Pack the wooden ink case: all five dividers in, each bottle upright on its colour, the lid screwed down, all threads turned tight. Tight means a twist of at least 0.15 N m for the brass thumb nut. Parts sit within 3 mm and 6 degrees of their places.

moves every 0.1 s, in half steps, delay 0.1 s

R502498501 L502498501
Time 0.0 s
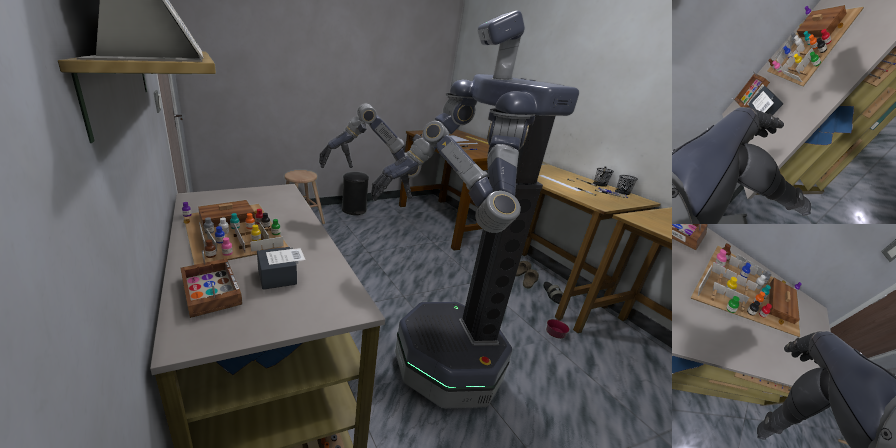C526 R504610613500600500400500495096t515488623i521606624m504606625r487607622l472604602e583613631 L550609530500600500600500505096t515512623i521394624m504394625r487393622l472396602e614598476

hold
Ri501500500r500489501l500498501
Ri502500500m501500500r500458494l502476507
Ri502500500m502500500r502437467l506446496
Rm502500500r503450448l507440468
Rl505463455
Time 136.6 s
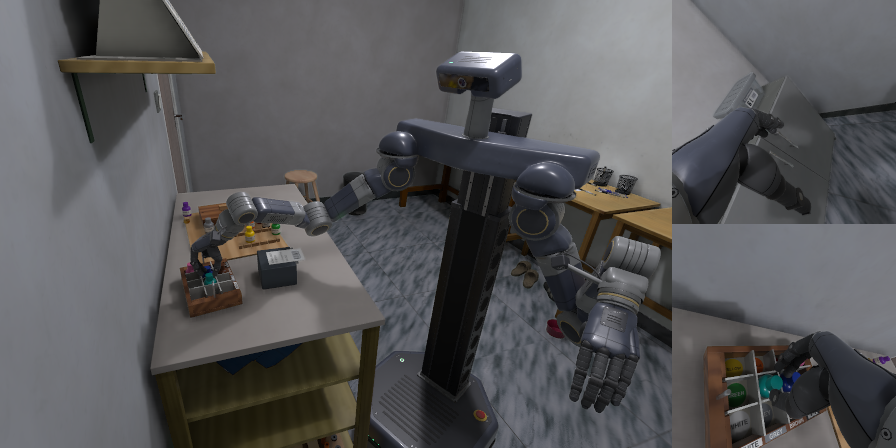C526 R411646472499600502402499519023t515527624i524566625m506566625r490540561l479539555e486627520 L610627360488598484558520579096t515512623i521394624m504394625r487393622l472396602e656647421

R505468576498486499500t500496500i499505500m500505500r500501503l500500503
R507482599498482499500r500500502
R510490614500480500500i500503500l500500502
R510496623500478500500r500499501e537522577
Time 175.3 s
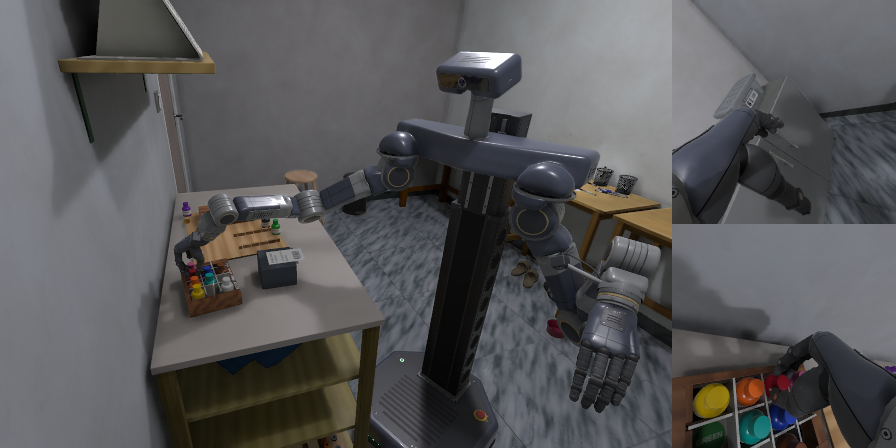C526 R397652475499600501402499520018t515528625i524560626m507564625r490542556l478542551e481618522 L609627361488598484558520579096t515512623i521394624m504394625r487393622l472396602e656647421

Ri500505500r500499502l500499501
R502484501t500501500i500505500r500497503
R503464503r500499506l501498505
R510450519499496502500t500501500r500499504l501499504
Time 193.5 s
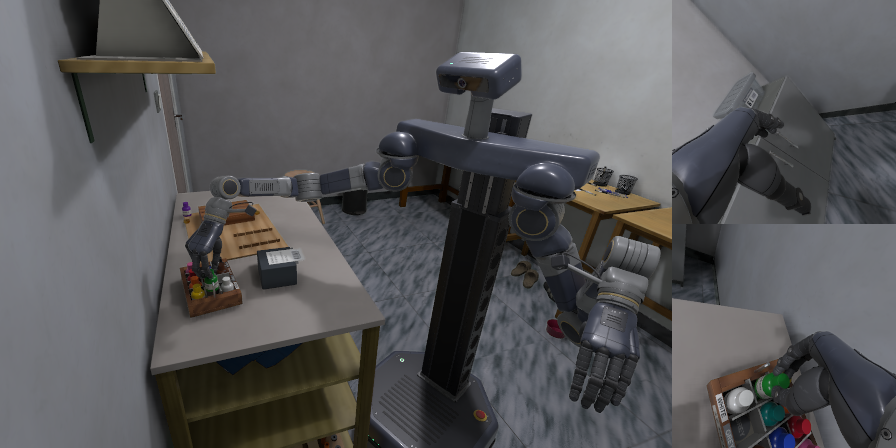C526 R416644461498600500463499407012t514533624i524558625m506561625r490543556l478542551e480609538 L609627361488598484558520579096t515512623i521394624m504394625r487393622l472396602e657648420

R503532500
R502530501
R502522501
R502514501
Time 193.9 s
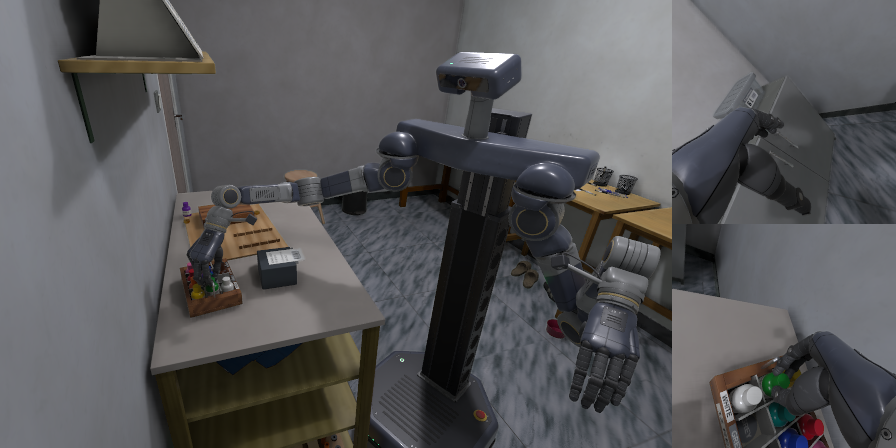C526 R416651461498600500463499407012t514533624i524558625m506561625r490543556l478542551e481612538 L609627361488598484558520579096t515512623i521394624m504394625r487393622l472396602e657648420

hold
hold
hold
Rt501510497i499495498m500495498
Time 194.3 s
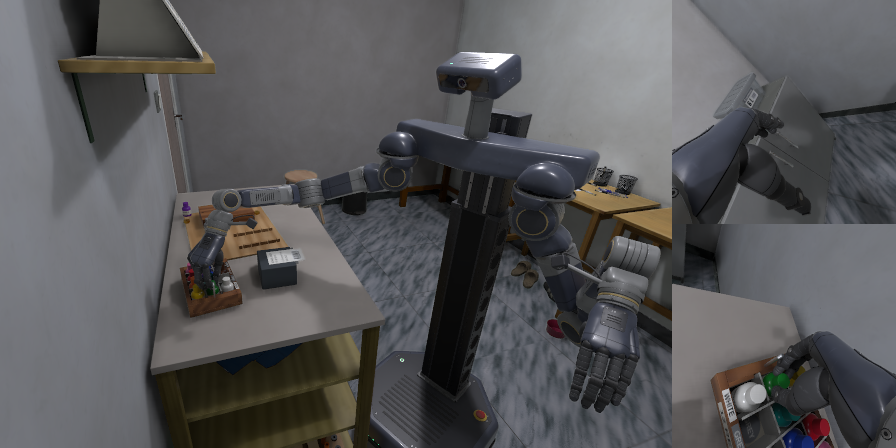C526 R416652461498600500463499407013t514532624i524559625m506562625r490543556l478542551e481613538 L609627361488598484558520579096t515512623i521394624m504394625r487393622l472396602e657648420

Rt500501500i500499500m500499500
Rt500498500i500501500m500501500
Rt500498500i500503500m500503500
R502498501t500497500i500504500m500504500
hold
Ri500504500m500501500r500499502l500499501
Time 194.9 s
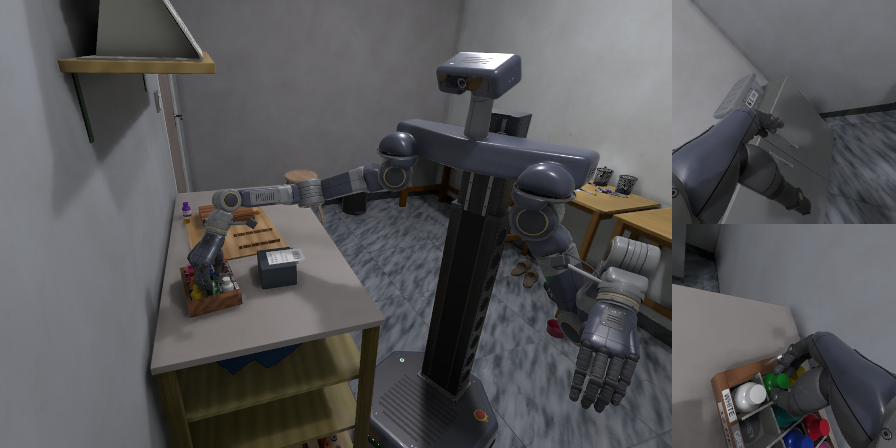C526 R416652461498600500463499407021t514528624i524563626m506566625r490543556l478542551e481612538 L609627361488598484558520579096t515512623i521394624m504394625r487393622l472396602e657648420

R502484501r500497503e497488503
R503464500r500499503l500498505e493476505
R502448510500504500500t501500500r500499506l500499504
R500440527500508500500
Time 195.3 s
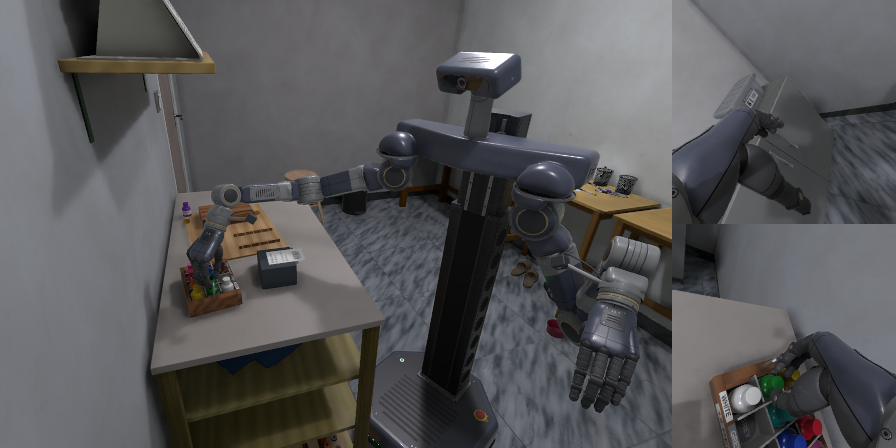C526 R416646462498600500462499408023t514528624i524566625m506566625r490541560l478539555e480609539 L609627361488598484558520579096t515512623i521394624m504394625r487393622l472396602e656647421

R498450554500518500500t501494500i500506500m500506500r500499504l501500502
R496474584500530500500
R495490610500538500500r500500502l500500502
R493496621500542500500l500500502e541506575
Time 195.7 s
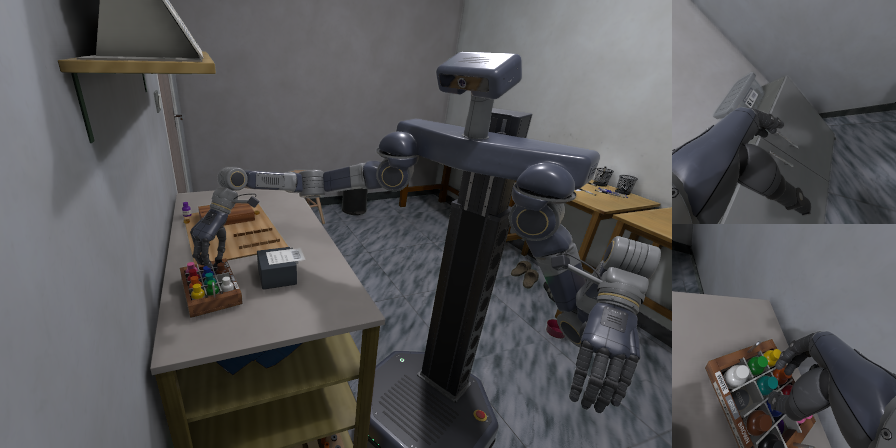C526 R415639482498600500441499420034t515522624i524571625m506571625r490540565l478539558e484608551 L609627361488598484558520579096t515512623i521394624m504394625r487393622l472396602e656647421

R493498624500544500500e545506571
R495498625500544500500e546506563
R495498625501544498500l500500501e545504555
R493498624501544498500e543502548
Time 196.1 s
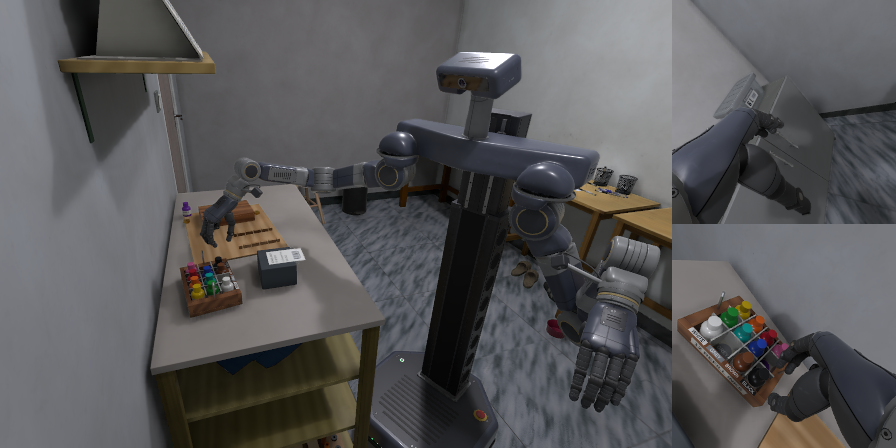C526 R413639506498600501420499440034t515522624i524571625m506572625r490540566l478539559e495610566 L609627361488598484558520579096t515512623i521394624m504394625r487393622l472396602e656647420

R493498624500544500500e541504541
R495498625500544500500e539502537
R495496625500544500500e535496533
R493496624500544500500e530492529
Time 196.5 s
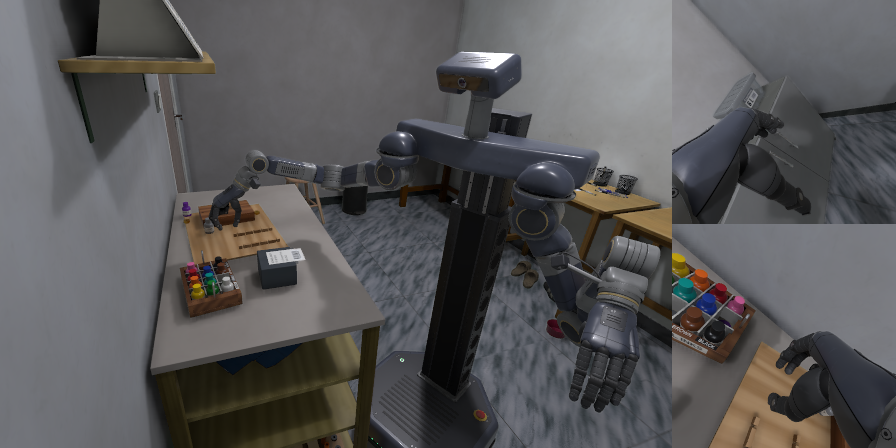C526 R411639534499600501404499471034t515522624i524571625m506572625r490540566l478539560e503610574 L609627361488598484558520579096t515512623i521394624m504394625r487393622l472396602e656647420

R493496624500544500500e526494522
R495496625500544500500e521492518
R495496622500544500500e515488516
R494496619500542500500e511486512
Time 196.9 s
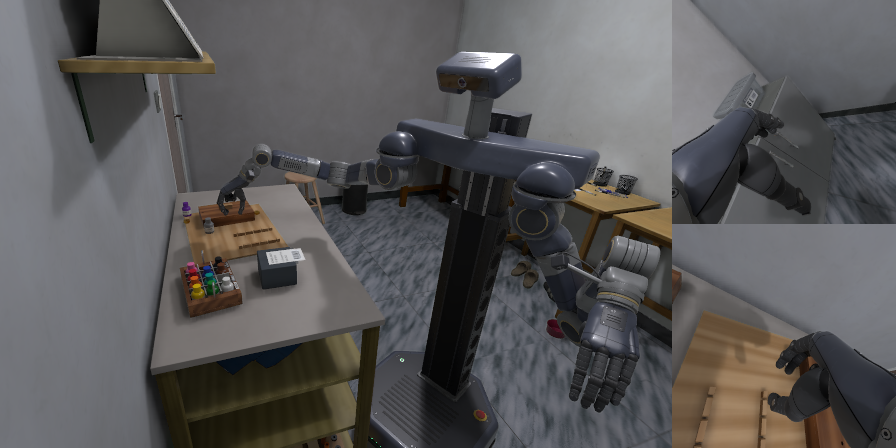C526 R409638564500600500400499508034t515522624i524571625m506572625r490540566l478539560e508608579 L609627361488598484558520579096t515512623i521394624m504394625r487393622l472396602e656647420

R495498610500540500500e508486509
R496498597500536500500
R497498582501528498500
R499496568503524500500
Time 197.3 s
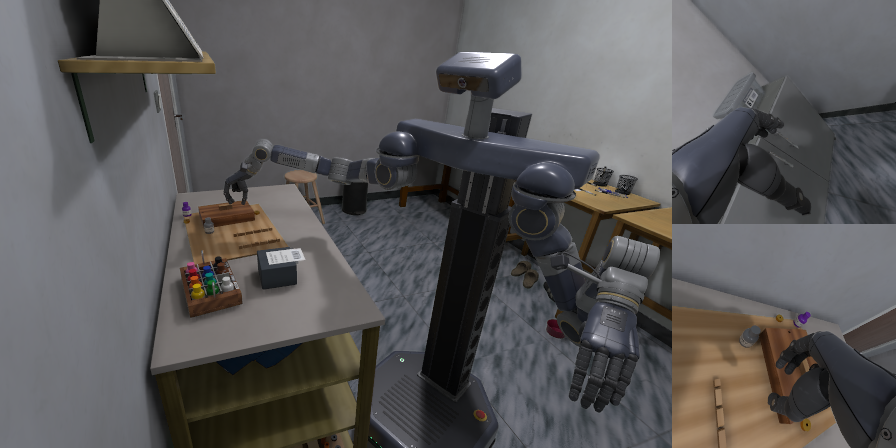C526 R407638582500600500405500530034t515522624i524571625m506572625r490540566l478539560e508605580 L609627361488598484558520579096t515512623i521394624m504394625r487393622l472396602e656647420

R500496543502516501500
R501496517
hold
R501498498
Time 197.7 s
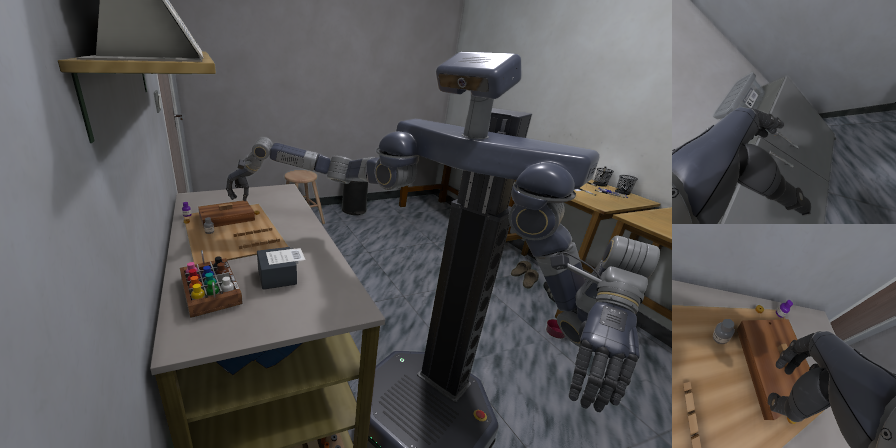C526 R407638588500600500407500537034t515522624i524571625m506572625r490540566l478539560e508604580 L609627361488598484559520579096t515512623i521394624m504394625r487393622l472396602e656647420

R501500498500500500500
B498498501
R503498500 B494492505
B489484509
B483476514
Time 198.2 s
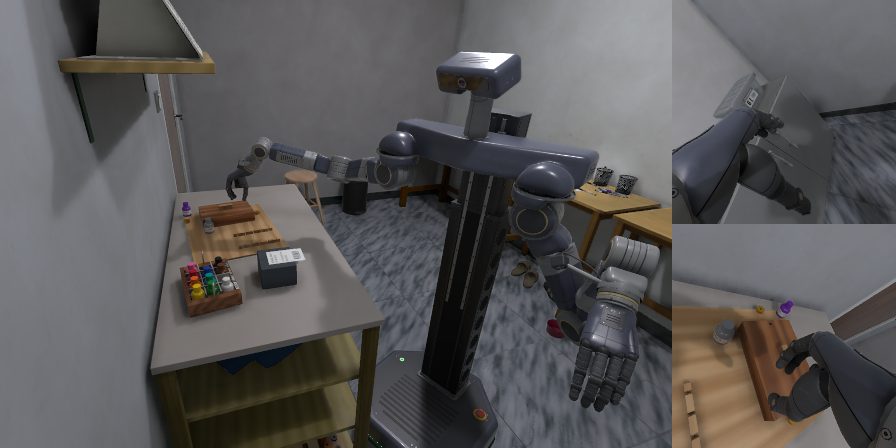C526 R406638588500600501407500536034t515522624i524571625m506572625r490540566l478539560e506604583 L611628363488598484558520579096t515512623i521394624m504394625r487393622l472396602e657647425

B478469518
B473462522
B469456525
B466452527
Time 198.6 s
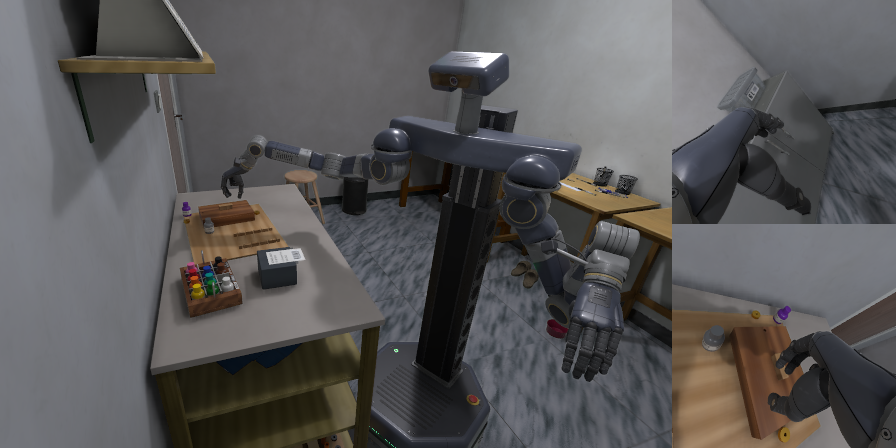C526 R398638595500600500405500531034t515522624i524571625m506572625r490540566l478539560e498604596 L616627382489598483553520582096t515512623i521394624m504394625r487393622l472396602e658647449

B465449530
B463446531
B461444532
B461444532
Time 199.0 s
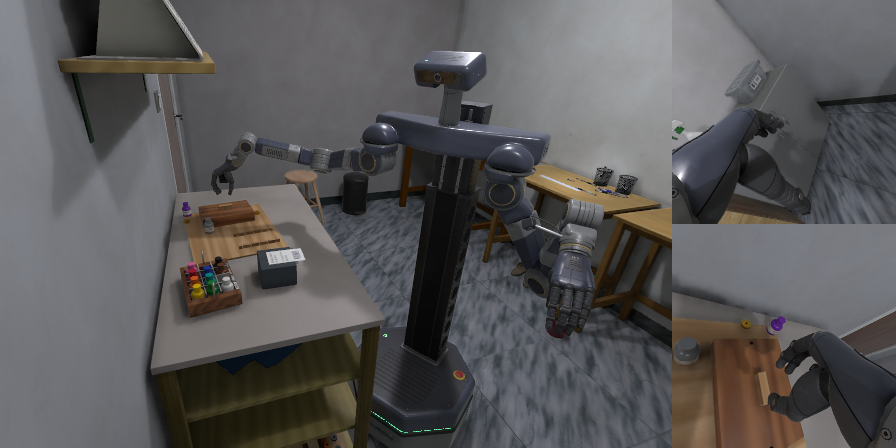C526 R385638604500600500402500522034t515522624i524571625m506572625r490540566l478539560e484604614 L621627411491598482545520587096t515512623i521394624m504394625r487393622l472396602e658647482

B462445532
B464447531
B466450529
B469455526
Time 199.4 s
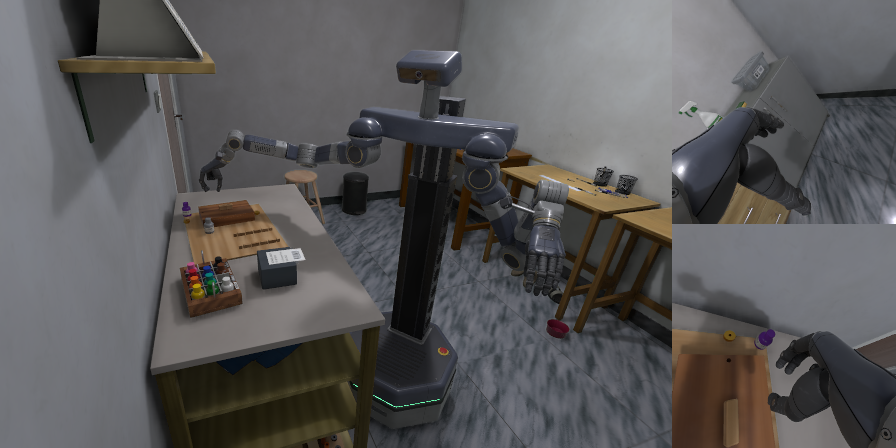C526 R371638611500600500401500512034t515522624i524571625m506572625r490540566l478539560e468604631 L624627443493598481537521591096t515512623i521394624m504394625r487393622l472396602e654647516

B472461523
B476467519
B481474515
B487481511
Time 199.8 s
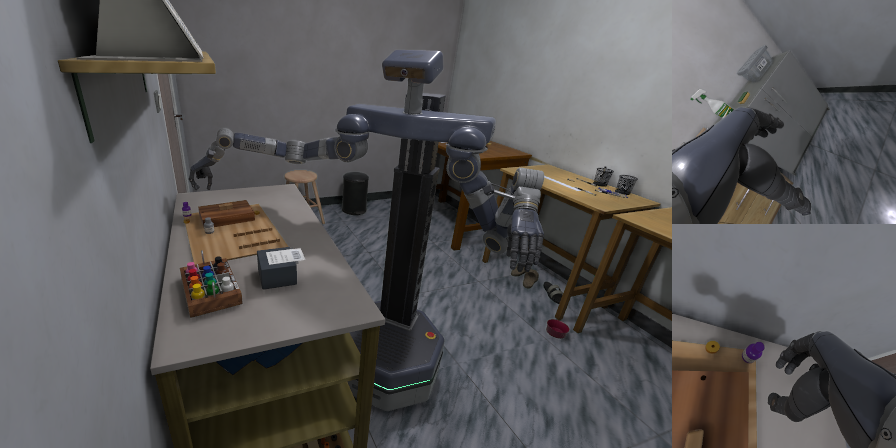C526 R360638616500600500400500506034t515522624i524571625m506572625r490540566l478539560e458604641 L624627465494598480531521593096t515512623i521394624m504394625r487393622l472396602e650648537

B492489507
hold
hold
hold
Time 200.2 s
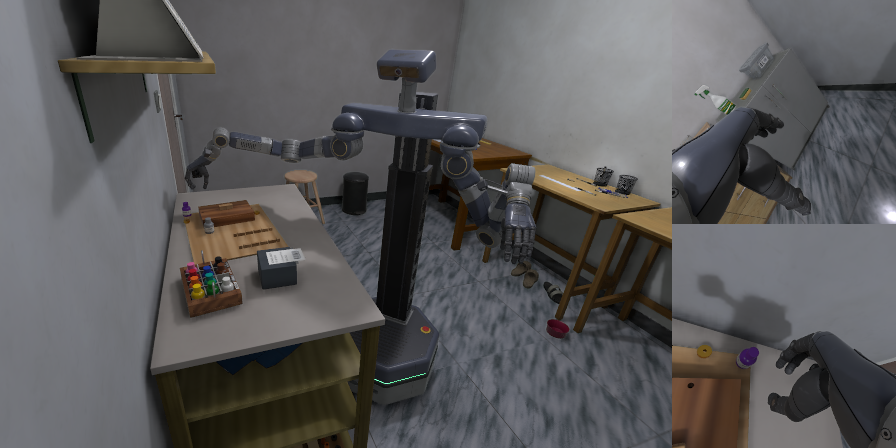C526 R358638617500600500400500504034t515522624i524571625m506572625r490540566l478539560e456604643 L624627470494598480529520594096t515512623i521394624m504394625r487393622l472396602e649648541

hold
hold
hold
hold
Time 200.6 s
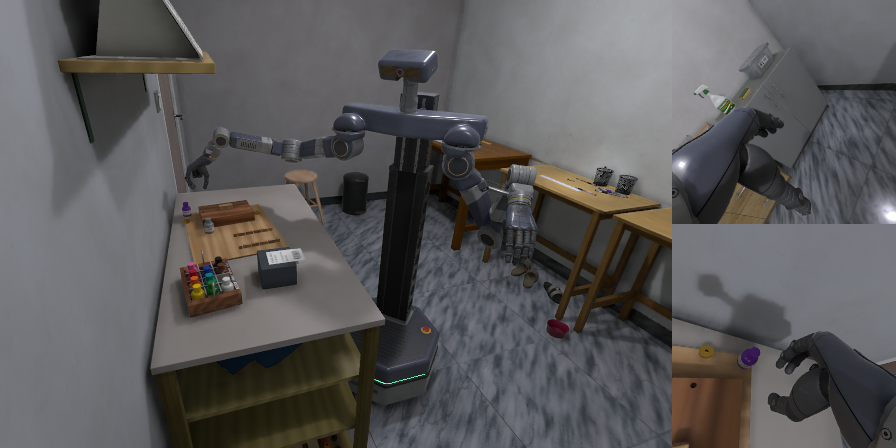C526 R358638616500600500400500504034t515522624i524571625m506572625r490540566l478539560e456604642 L624627469494598481529520593096t515512623i521394624m504394625r487393622l472396602e649647541

hold
R501476498t500501500i500499500m500499500
R494462495
R476482479
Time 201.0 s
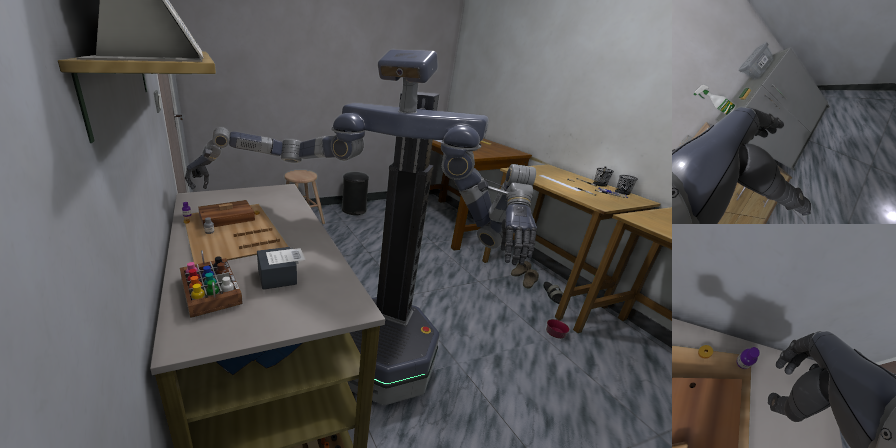C526 R357635616500600500400500504034t515522624i524571625m506571625r490540566l478539560e455602642 L624627469494598481529520594096t515512623i521394624m504394625r487393622l472396602e649647541

R458516463
R452538458500498500500
R455544464
R470542477
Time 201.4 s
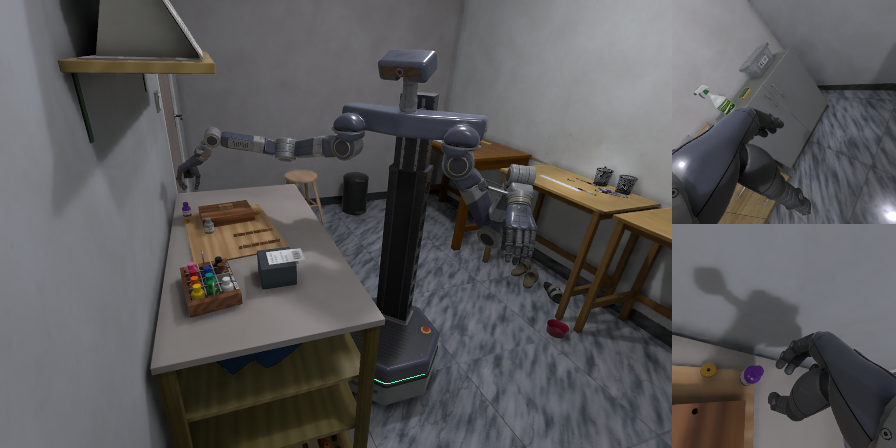C526 R347641608501600500400501503033t515523624i524571625m506571625r490540566l478539560e447601630 L624627469494598481529520594096t515512623i521394624m504394625r487393622l472396602e649647541

R485534487
R495518496
hold
R503498500
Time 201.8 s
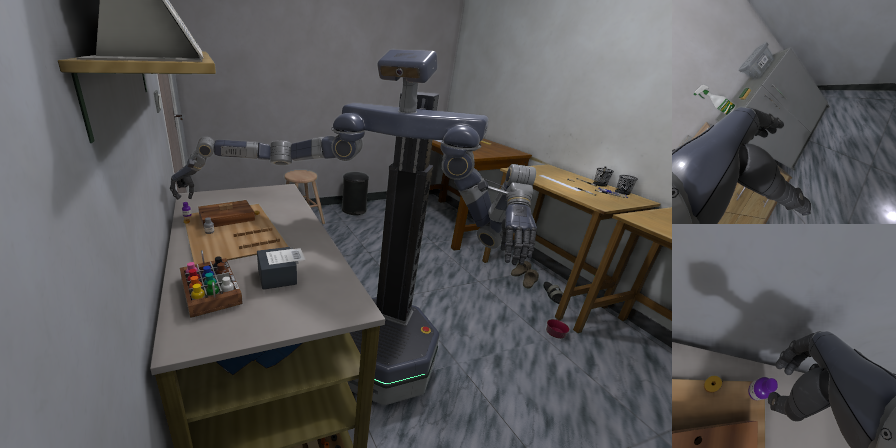C526 R345646606500600500400500503033t515523624i524571625m506571625r490540566l478539560e446602626 L624627469494598480529520594096t515512623i521394624m504394625r487393622l472396602e649647541

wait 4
R503496500
hold
hold
hold
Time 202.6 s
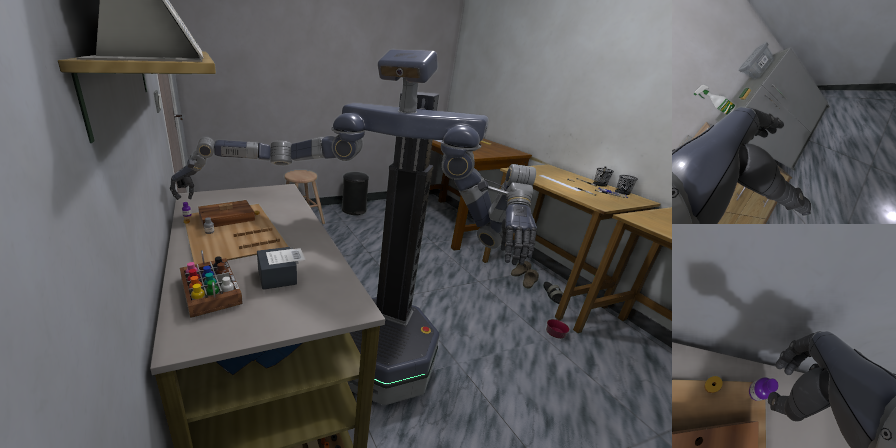C526 R345646605500600500400500503033t515523624i524571625m506571625r490540566l478539560e446602626 L624627469494598481529520594096t515512623i521394624m504394625r487393622l472396602e649647541

R503506503
R503516505
R502526504t500505499i499497499m500497499
R502530501t500503500i500496500m500496500
R503526500t500504500i500495500m500495500e503508500
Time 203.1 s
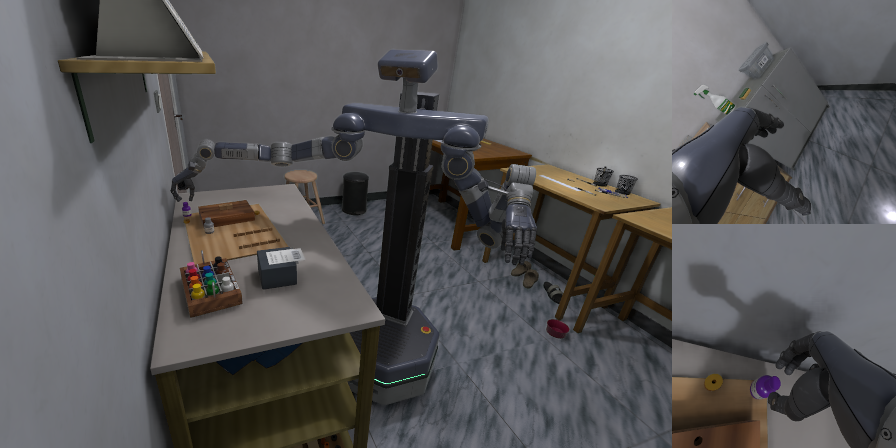C526 R345650606500600500400500503029t515525624i524569625m506569625r490540566l478539560e447605626 L624627469494598481529520594096t515512623i521394624m504394625r487393622l472396602e649647541

R502516501m500496500e502500501
R503506503t500503500i500495500m500495500
Rt500503500i500495500m500495500
Rt499504500i500495500m500495500
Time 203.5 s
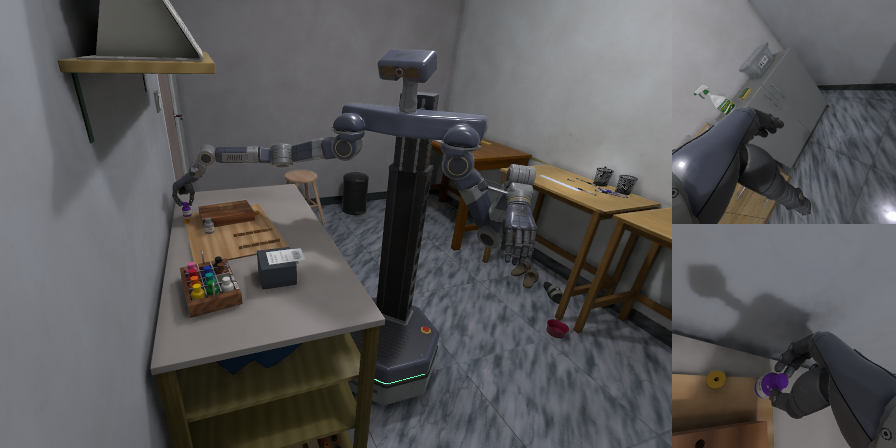C526 R345654606500600500400500503020t516528624i524563625m506563625r490540566l478539560e447605626 L624627469494598481529520594096t515512623i521394624m504394625r487393622l472396602e649647541

Rt499504500i500495500m500495500
Rt500499500i500495500m501500500
Rt500501500i500499500m500499500
Rt501510498i499497499m500496498r500500499l501500499
